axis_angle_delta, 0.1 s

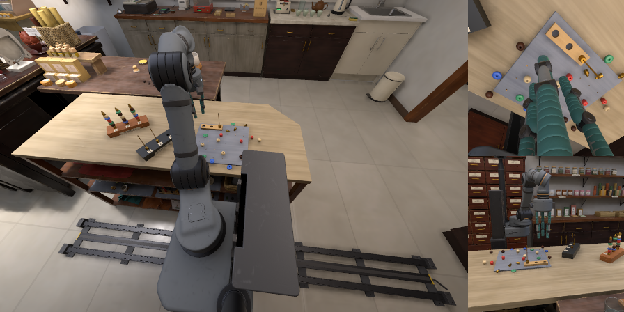R 194 -521 160, 0 -1 -100, -12 -99 0, 40. Camera -53 96 661, 6 -59 -81, -100 -10 0

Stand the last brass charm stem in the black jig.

position: -4.6 -2.4 -0.1; rotation: 0.00 0.00 -1.00 1.5
